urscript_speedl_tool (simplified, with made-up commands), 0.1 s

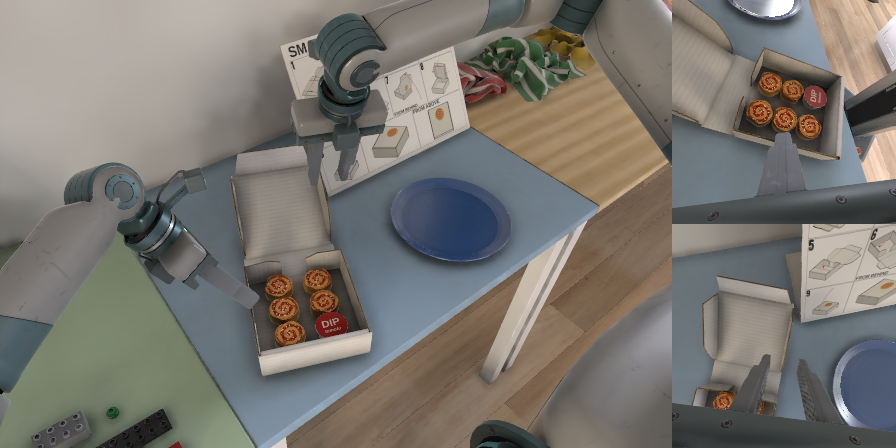R -6 529 644, -11 96 27, 95 2 30, 40. L -126 614 452, 55 83 5, 54 -31 -78, 0. Base. Camera 1421, 1 71 71, 100 -1 0

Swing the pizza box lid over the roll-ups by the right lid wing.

right: speedl(in_tool([0.059, -0.008, 0.154, -0.09, -0.30, 0.10]), a=5)
right: rq_move(175)
left: speedl(in_tool([0.000, 0.000, 0.000, 0.00, 0.00, 0.00]), a=5)
left: rq_move(254)
set_base([0.000, 0.000, 0.00])
